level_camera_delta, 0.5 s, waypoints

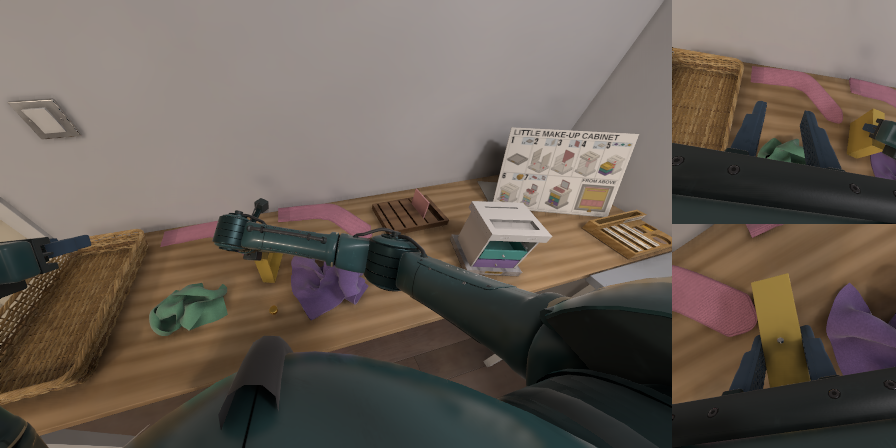R -195 487 412, 1 84 54, 100 2 -5, 36. L -455 285 247, -13 55 82, 99 0 16, 38. Base. Head -15 44. Camera 586, 0 69 72, 100 0 0

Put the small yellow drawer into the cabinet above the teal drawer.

R518449478494506507464 L500500500 B500500500 E501500
